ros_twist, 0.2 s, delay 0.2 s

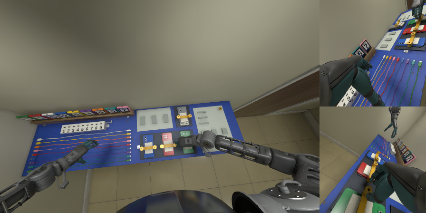R 217 -170 64, 0 0 -100, 13 99 0, 31, tips 15 24 124, 24 70 125, 7 70 125, -10 40 66. L 252 414 155, 0 0 -100, -82 57 0, 96, tips 15 12 123, 21 -106 124, 4 -106 125, -13 -107 122. Base. Head -9 69. Camera 215 -8 864, 36 -5 -93, -15 -99 0

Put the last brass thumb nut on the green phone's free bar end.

right_twist: {linear: {x: 0.001, y: 0.005, z: 0.000}, angular: {x: 0.00, y: 0.00, z: 0.00}}
right_gripper: {position: 0.031}
right_thumb: {thumb_x: 0.000, thumb_y: 0.000, thumb_z: 0.000}
right_index: {index_x: 0.000, index_y: 0.000, index_z: 0.000}
right_middle: {middle_x: 0.000, middle_y: 0.000, middle_z: 0.000}
right_ring: {ring_x: 0.000, ring_y: 0.000, ring_z: 0.000}
left_twist: {linear: {x: 0.000, y: 0.000, z: 0.000}, angular: {x: 0.00, y: 0.00, z: 0.00}}
left_gripper: {position: 0.096}
left_thumb: {thumb_x: 0.000, thumb_y: 0.000, thumb_z: 0.000}
left_index: {index_x: 0.000, index_y: 0.000, index_z: 0.000}
left_middle: {middle_x: 0.000, middle_y: 0.000, middle_z: 0.000}
left_ring: {ring_x: 0.000, ring_y: 0.000, ring_z: 0.000}
cmd_vel: {linear: {x: 0.000, y: 0.000}, angular: {z: 0.00}}
head: {pan: 0.00, tilt: 0.00}
